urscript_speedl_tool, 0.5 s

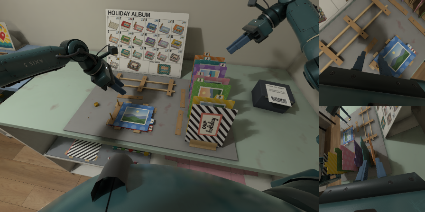R 285 267 536, -68 73 -7, 18 25 95, 22. L -155 382 434, 45 87 20, 35 4 -94, 37. Base. Head -14 49. Camera 471, 0 75 66, 100 0 0

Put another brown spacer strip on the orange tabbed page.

speedl(in_tool([-0.001, 0.001, -0.001, 0.00, -0.01, -0.01]), a=5) # right
rq_move(203) # right
speedl(in_tool([-0.003, -0.042, 0.048, -0.37, -0.11, 0.60]), a=5) # left
rq_move(170) # left
set_base([0.000, 0.000, 0.000])
set_head([0.00, 0.00])
